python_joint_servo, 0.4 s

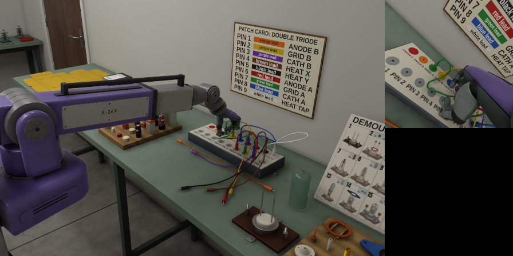R joints 11 83 133 -3 -46 -1, 757 -133 84, -2 -6 -100, 99 -17 0, 9, tips 17 28 104, 18 68 105, 6 37 87, -8 31 78, -18 32 71. Torso joints 714. Base. Camera -298 -803 708, 70 56 -43, 63 -78 1
arm.servo_j([0.193, 1.443, 0.133, -0.054, -0.800, -0.017])
arm.gripper.move(0.009)
arm.move_thumb(0.017, 0.028, 0.104)
arm.move_index(0.018, 0.068, 0.105)
arm.move_middle(0.006, 0.037, 0.087)
arm.move_ring(-0.008, 0.031, 0.078)
arm.move_little(-0.018, 0.032, 0.071)
torso.move(0.714)
base.move(0.000, 0.000, 0.000)

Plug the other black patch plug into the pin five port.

arm.servo_j([0.190, 1.389, 0.139, -0.066, -0.742, -0.004])
arm.move_index(0.017, 0.068, 0.105)
arm.move_middle(0.006, 0.036, 0.087)
